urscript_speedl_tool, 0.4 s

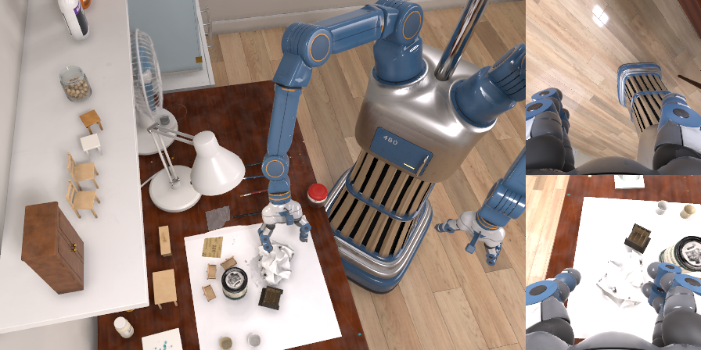R 95 1169 550, 15 78 -61, -97 1 -23, 78, tips 0 -51 116, 15 49 117, -15 49 117. L 559 1082 509, 0 100 0, -83 0 55, 115, tips 0 72 116, 15 -71 117, -15 -71 117. Camera 1292, 2 84 54, 100 -3 0

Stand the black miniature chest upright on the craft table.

speedl(in_tool([0.106, 0.084, 0.181, -0.66, 0.27, 0.69]), a=5) # right
rq_move(122) # right
set_thumb([0.000, 0.030, -0.002]) # right
set_index([0.000, -0.026, -0.002]) # right
set_middle([0.000, -0.026, -0.002]) # right
speedl(in_tool([0.000, 0.000, 0.000, 0.00, 0.00, 0.00]), a=5) # left
rq_move(0) # left
set_thumb([0.000, 0.000, 0.000]) # left
set_index([0.000, 0.000, 0.000]) # left
set_middle([0.000, 0.000, 0.000]) # left
